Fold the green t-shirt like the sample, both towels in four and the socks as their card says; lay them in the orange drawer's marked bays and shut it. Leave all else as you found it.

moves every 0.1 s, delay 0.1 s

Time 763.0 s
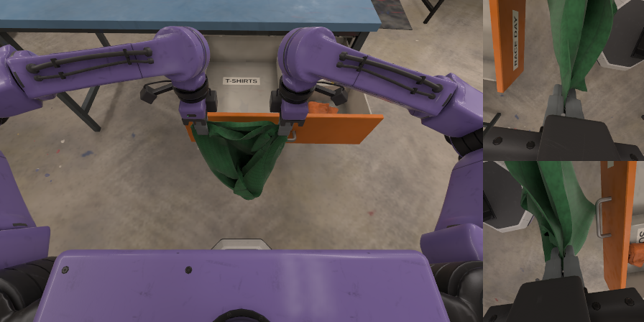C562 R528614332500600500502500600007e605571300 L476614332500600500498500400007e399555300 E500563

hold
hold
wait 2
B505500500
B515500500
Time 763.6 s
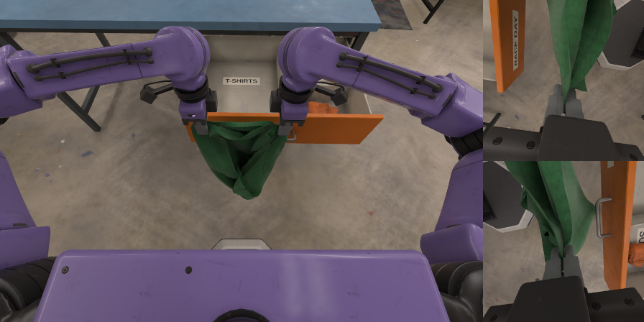C562 R528614332500600500502500600007e605571300 L476614332500600500498500400007e399555300 E500563

B528500500
B540500500
B550500501
B558500501
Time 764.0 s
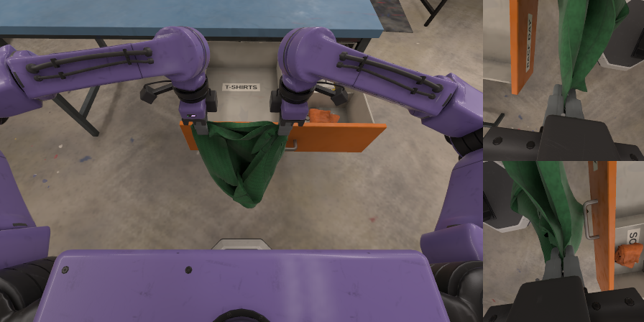C562 R528613332500600500502500600007e605571298 L476613332500600500498500400007e399555298 E500563

B564500501
B568500500
B569500500
B568500500
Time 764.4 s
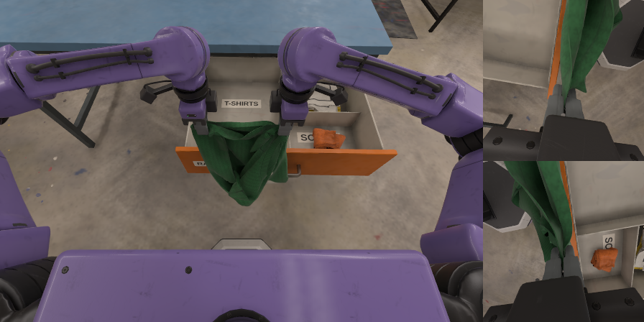C562 R528614332500600500502500600007e605571296 L476614332500600500498500400007e399555297 E500563

B564500501
B558500501
B550500500
B540500500
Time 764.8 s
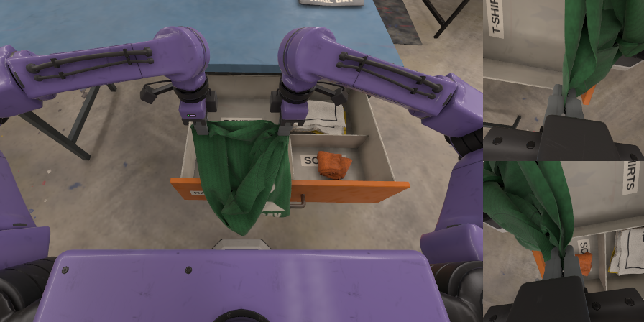C563 R528614331500600500502500600007e605571297 L476614332500600499498499400007e399555297 E500563

B529500500
B516500500
hold
hold
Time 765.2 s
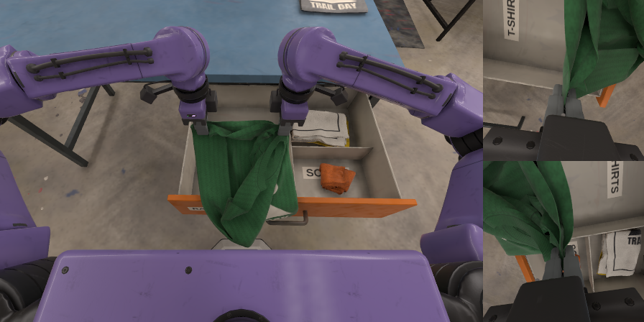C563 R528614331500600499502501600007e605571299 L476614332500600499498499400007e399555299 E500563

hold
hold
hold
hold
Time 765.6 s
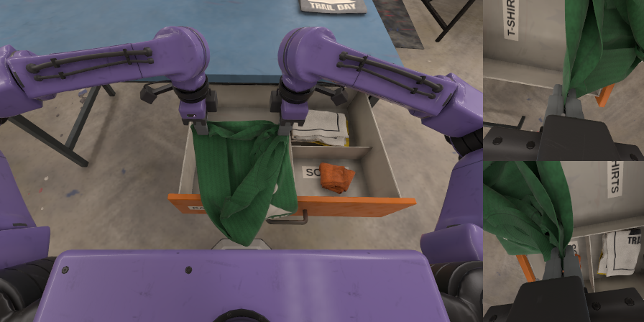C562 R528614331500600500502500600007e605571300 L476614332500600500498500400007e399555300 E500563

hold
hold
hold
hold
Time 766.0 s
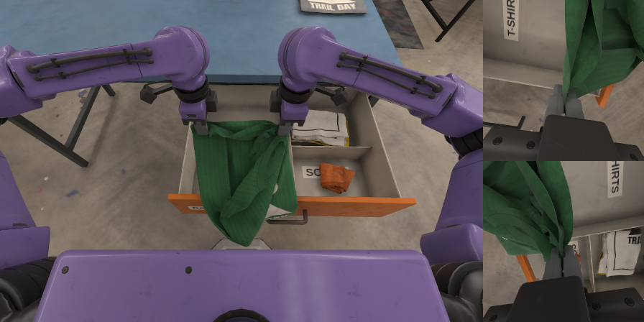C562 R528614332500600500502500600007e605571300 L476614332500600500498500400007e399555300 E500563

hold
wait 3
R500511507501500500500 L500511508501500500500
R501521515502500500500 L500521515502500500500
R501530521502500500500 L501530521502500500500
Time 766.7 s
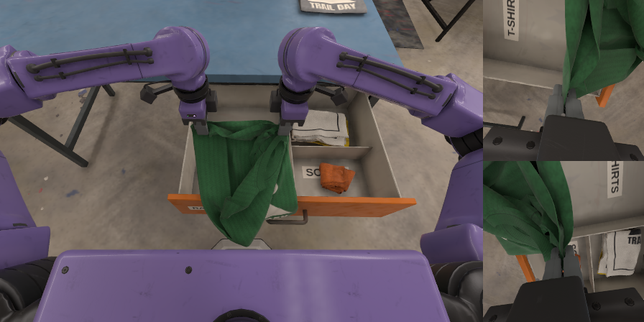C562 R528614332500600500502500600007e605571300 L476614333500600500498500400007e399556301 E500563

R501531523503500500500e496521501 L501531522503500500500
R501531522503500500500e494524501 L501531522503500500500
R501530521504500500500 L500530521503500500500e505522506
R501530521 L501530522503500500500
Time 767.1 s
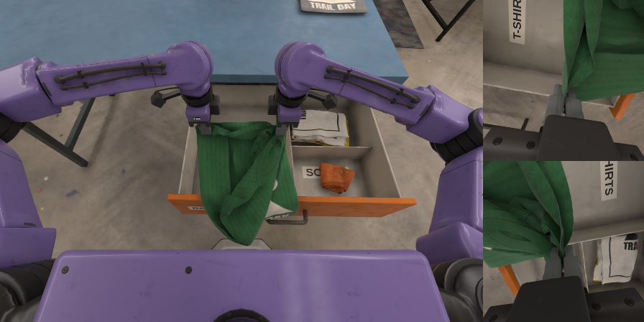C562 R529625339500600503502497600007e603578300 L477625340500600503498503400007e401561303 E500563

R501531522503500500500 L501531522504500499500
R501531522503500500500 L501532522
R501531522504499500500e493519500 L500531522504500500500
R500531523505499500500e491521500 L499531524504500501500
